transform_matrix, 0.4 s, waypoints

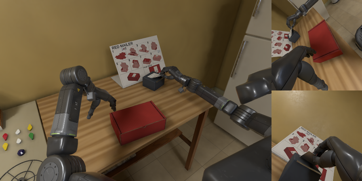R 798 -198 955, 81 35 -47, 43 19 88, 0, tips 15 42 124, 21 53 125, 4 53 125, -12 48 120, -27 51 109. L 550 266 1003, 3 15 -99, -21 97 14, 96, tips 15 13 123, 21 -107 123, 4 -108 125, -12 -108 121, -28 -105 102. Base. Camera -10 342 1496, 75 -32 -57, -41 -91 -2
right matrix: -0.400 0.434 0.808 0.798 0.917 0.188 0.353 -0.198 0.001 0.881 -0.472 0.955; gripper: 0.000; thumb: 0.015 0.042 0.124; index: 0.021 0.053 0.125; middle: 0.004 0.053 0.125; ring: -0.012 0.048 0.120; little: -0.027 0.051 0.109
left matrix: -0.977 -0.210 0.034 0.550 -0.203 0.967 0.151 0.266 -0.064 0.141 -0.988 1.003; gripper: 0.096; thumb: 0.015 0.013 0.123; index: 0.021 -0.107 0.123; middle: 0.004 -0.108 0.125; ring: -0.012 -0.108 0.121; little: -0.028 -0.105 0.102
base: 0.000 0.000 0.000

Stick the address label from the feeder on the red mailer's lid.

right matrix: -0.379 0.439 0.814 0.799 0.925 0.177 0.335 -0.177 0.003 0.881 -0.474 1.021; thumb: 0.017 0.053 0.119; index: 0.021 0.048 0.123; middle: 0.004 0.049 0.123
left matrix: -0.977 -0.210 0.033 0.550 -0.203 0.967 0.152 0.266 -0.064 0.141 -0.988 1.002
